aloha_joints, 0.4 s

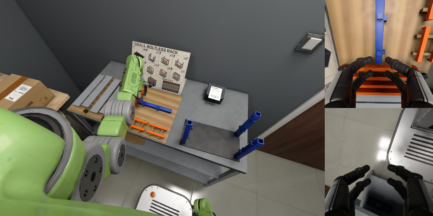R joints -20 -11 -7 51 151 45 95, 158 -220 517, -1 -21 -98, -31 93 -19, 40, tips 18 -28 147, 18 28 147, -18 28 147, -18 -28 147. L joints 17 28 37 29 142 115 125, 610 360 918, 0 0 -100, -100 0 0, 27, tips 18 21 147, 18 -22 147, -18 -21 147, -18 22 147. Torso joints 788. Base. Head 20 55. Camera 101 25 1624, 54 20 -82, 34 -94 0
[0.297, 0.484, 0.645, 0.509, 2.476, 2.003, 2.179, 0.21, 0.018, 0.021, 0.147, 0.018, -0.022, 0.147, -0.018, -0.021, 0.147, -0.018, 0.022, 0.147, -0.352, -0.196, -0.125, 0.896, 2.628, 0.789, 1.651, 0.31, 0.018, -0.028, 0.147, 0.018, 0.028, 0.147, -0.018, 0.028, 0.147, -0.018, -0.028, 0.147, 0.788, 0.000, 0.000, 0.000, 0.348, 0.958]

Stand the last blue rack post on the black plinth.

[0.296, 0.520, 0.537, 0.506, 2.530, 1.898, 2.233, 0.21, 0.018, 0.021, 0.147, 0.018, -0.022, 0.147, -0.018, -0.022, 0.147, -0.018, 0.021, 0.147, -0.351, -0.196, -0.125, 0.896, 2.628, 0.789, 1.651, 0.32, 0.018, -0.028, 0.147, 0.018, 0.028, 0.147, -0.018, 0.028, 0.147, -0.018, -0.028, 0.147, 0.788, 0.000, 0.000, 0.000, 0.348, 0.958]
